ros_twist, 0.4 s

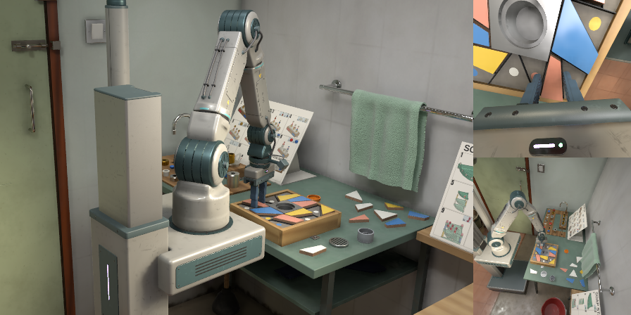R 408 143 61, 0 0 -100, -97 -26 0, 36. Base. Camera -771 -1030 717, 65 70 -29, 74 -67 3

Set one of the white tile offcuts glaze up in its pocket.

twist: {linear: {x: 0.028, y: -0.023, z: 0.047}, angular: {x: 0.00, y: 0.00, z: 0.00}}
gripper: {position: 0.036}
cmd_vel: {linear: {x: 0.000, y: 0.000}, angular: {z: 0.000}}
